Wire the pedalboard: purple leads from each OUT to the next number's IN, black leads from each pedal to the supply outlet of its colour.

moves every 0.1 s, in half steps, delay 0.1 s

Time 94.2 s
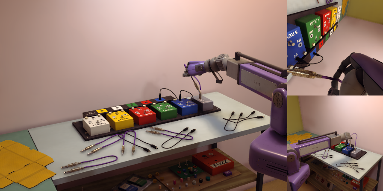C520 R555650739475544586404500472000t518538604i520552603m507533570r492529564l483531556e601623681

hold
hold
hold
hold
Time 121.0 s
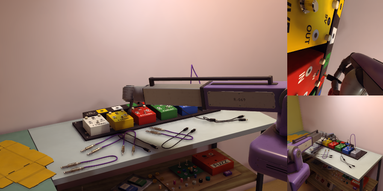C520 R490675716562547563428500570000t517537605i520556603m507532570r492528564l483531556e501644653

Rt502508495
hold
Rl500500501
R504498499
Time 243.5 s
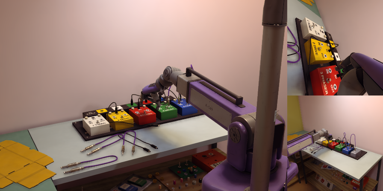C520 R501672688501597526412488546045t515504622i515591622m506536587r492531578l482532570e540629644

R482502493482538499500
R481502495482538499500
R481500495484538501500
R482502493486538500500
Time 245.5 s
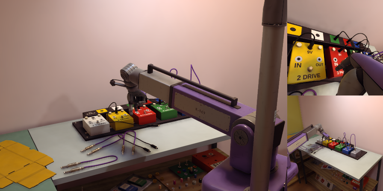C520 R482676680496598483532517593045t515504622i515591622m506536587r492531578l482532570e496624643

R484508493500540502500
R486508492500534502500
R491506494500524502500
R495502495500514502500
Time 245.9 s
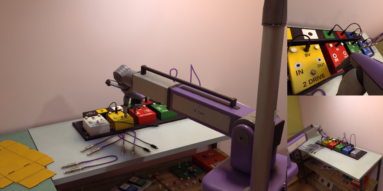C520 R479678679492598485552517584045t515504622i515591622m506536587r492531578l482532570e491626644

R500500498
hold
hold
hold
hold
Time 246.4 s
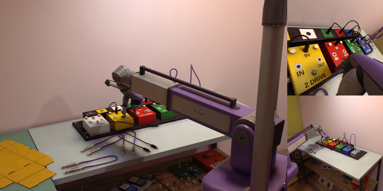C520 R479678678490598485555518582045t515504622i515591622m506536587r492531578l482532570e489626643

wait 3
R504516499
R504532499
R502542500
R502542500
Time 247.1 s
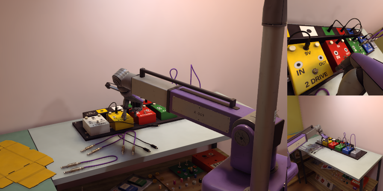C520 R479684678490598485555518582045t515504622i515591622m506536587r492531578l482532570e490631643

R502542500502500500500
R504538499
R507530493
R509520484
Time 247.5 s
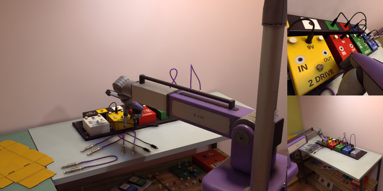C520 R479692678491599486555517582045t515504622i515591622m506536587r492531578l482532570e490638643

R512510478
R516504473
R516504473
R516508475
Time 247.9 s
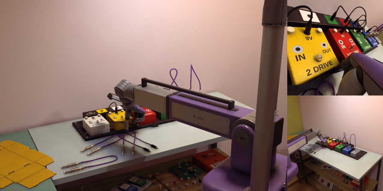C520 R482694674491599486555517582045t515504622i515591622m506536587r492531578l482532570e492639639

R518512476
R521514472
R526510465
R531502456
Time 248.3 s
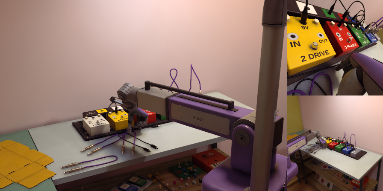C520 R486696668491599486555517582045t515504622i515591622m506536587r492531578l482532570e497641632

R534498451
R534498451
R536498453
R536498453
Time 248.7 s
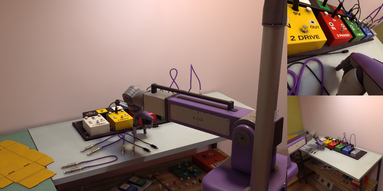C520 R492696658490599486555517582045t515504622i515591622m506536587r492531578l482532570e504641623

R534498451
R532498454
R530490460
R523478470
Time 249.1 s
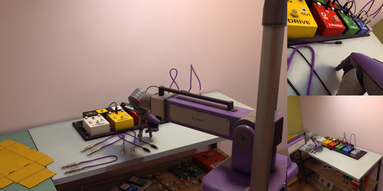C520 R499696649490599486555517582045t515504622i515591622m506536587r492531578l482532570e510641614

R512460486
R504450499
R501462504
hold
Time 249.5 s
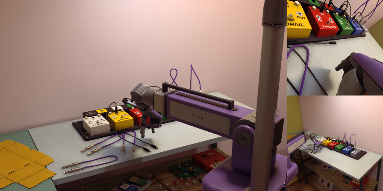C520 R500688647491599486555517582045t515504622i515591622m506536587r492531578l482532570e512634613

hold
hold
hold
R504500522498508502500
R506500544498516502500
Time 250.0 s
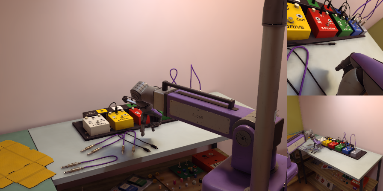C520 R500687649490598486556517581045t515504622i515591622m506536587r492531578l482532570e512634614

R510500567498526502500
R512500579498530502500
R514500589496534503500
R515500595497536505500
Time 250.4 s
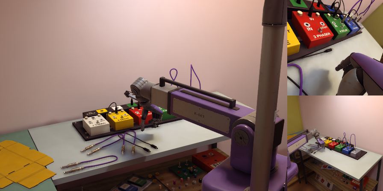C520 R502688661486598486569520570045t515504622i515591622m506536587r492531578l482532570e510634626

R515500595499536504500
R514502593498536502500
R512508579498532502500
R509514563498524502500
